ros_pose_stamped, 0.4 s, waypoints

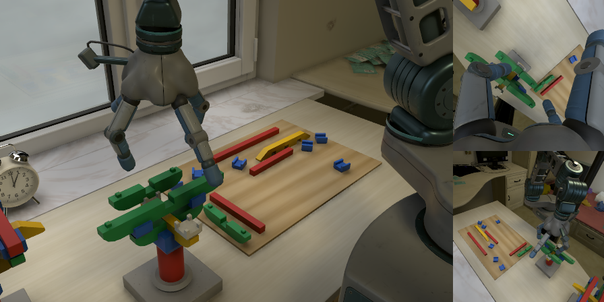R 447 253 243, 9 1 -100, 0 -100 -1, 95, tips 0 -56 158, 124 0 138, 0 58 158, -124 0 138. Base. Camera -33 565 568, 63 -59 -51, -68 -73 1
pose: {position: {x: 0.4474, y: 0.2531, z: 0.2432}, orientation: {x: -0.999, y: 0.002, z: -0.044, w: 0.004}}
gripper: {position: 0.0953}
thumb: {thumb_x: 0.0000, thumb_y: -0.0564, thumb_z: 0.1577}
index: {index_x: 0.1241, index_y: 0.0000, index_z: 0.1381}
middle: {middle_x: 0.0000, middle_y: 0.0579, middle_z: 0.1575}
ring: {ring_x: -0.1242, ring_y: 0.0000, ring_z: 0.1377}
base: {forward: 0.0000, left: 0.0000, turn_left: 0.000}

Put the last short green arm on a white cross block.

pose: {position: {x: 0.4510, y: 0.1935, z: 0.2430}, orientation: {x: -1.000, y: 0.014, z: -0.023, w: 0.003}}
gripper: {position: 0.0602}
thumb: {thumb_x: 0.0000, thumb_y: -0.0375, thumb_z: 0.1577}
index: {index_x: 0.1242, index_y: 0.0000, index_z: 0.1376}
middle: {middle_x: 0.0000, middle_y: 0.0391, middle_z: 0.1576}
ring: {ring_x: -0.1243, ring_y: 0.0000, ring_z: 0.1375}
